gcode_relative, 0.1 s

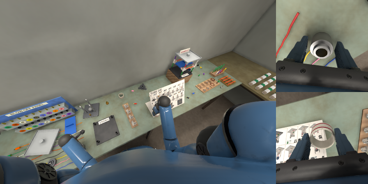R 381 -230 177, 9 -1 -100, -21 98 -3, 57. L 270 429 30, -6 6 -100, -72 -70 0, 64. Base. Camera 102 -14 902, 58 -11 -81, -19 -98 0

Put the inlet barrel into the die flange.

T1 G91 G1 X0.0 Y0.0 Z0.0 A0.0 B0.0 C0.0 S45.5
T2 G91 G1 X0.0 Y0.0 Z0.0 A0.0 B0.0 C0.0 S37.4
